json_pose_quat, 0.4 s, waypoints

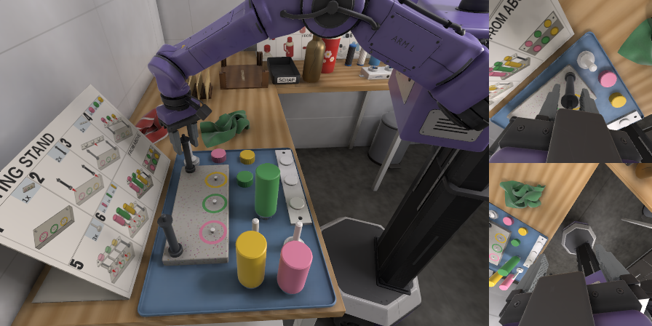R 396 -117 380, 0 0 -100, -41 -91 0, 94. L 646 273 121, 2 -1 -100, -49 -87 0, 40. Camera 317 741 529, 25 -71 -66, -95 -32 -1
{"right": {"position": [0.396, -0.117, 0.380], "rotation": [0.001, -0.978, 0.207, 0.000], "gripper": 0.094}, "left": {"position": [0.646, 0.273, 0.121], "rotation": [0.002, 0.968, -0.252, 0.011], "gripper": 0.040}}

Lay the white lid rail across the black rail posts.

{"right": {"position": [0.394, -0.117, 0.380], "rotation": [0.001, -0.978, 0.207, -0.001]}, "left": {"position": [0.644, 0.273, 0.134]}}
